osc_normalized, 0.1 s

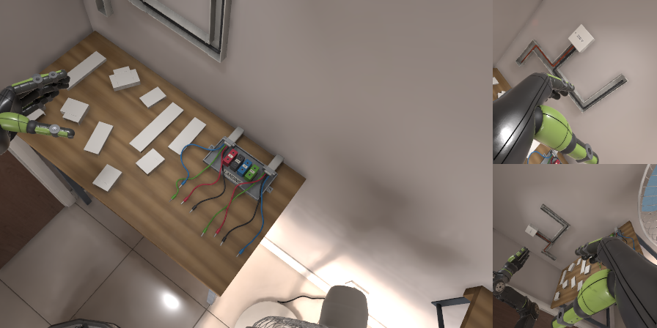R 307 -168 354, -11 99 -1, 99 11 -1, 96, tips 15 -12 123, 21 106 124, 4 106 125, -13 107 122, -28 104 102. L 490 325 453, 93 -35 -11, -36 -93 0, 96, tips 15 12 123, 21 -106 124, 4 -106 125, -13 -107 122, -28 -104 102. Base. Camera 471 -119 1043, 33 27 -90, 80 -59 11

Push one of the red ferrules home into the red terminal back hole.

[-0.002, -0.003, 0.001, 0.000, 0.000, 0.000, -1.00, 0.000, 0.000, 0.000, 0.000, 0.000, 0.000, 0.000, 0.000, 0.000, 0.000, 0.000, 0.000, 0.000, 0.000, 0.000, -0.001, -0.003, 0.000, 0.000, 0.000, 0.000, -1.00, 0.000, 0.000, 0.000, 0.000, 0.000, 0.000, 0.000, 0.006, 0.000, 0.000, 0.000, 0.000, 0.000, 0.000, 0.000, 0.000, 0.000, 0.000]
